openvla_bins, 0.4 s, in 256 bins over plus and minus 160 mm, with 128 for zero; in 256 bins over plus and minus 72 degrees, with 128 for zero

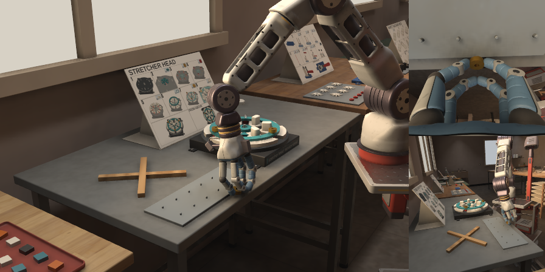R 101 142 1256, 21 96 18, 61 -27 75, 21, tips 18 -18 146, 18 19 146, -18 7 141, -18 -5 141. Base. Camera 584, -2 -94 -34

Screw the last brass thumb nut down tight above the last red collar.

128 115 123 128 128 128 12 128 128 128 128 127 127 128 128 128 128 128 129 128 128 128
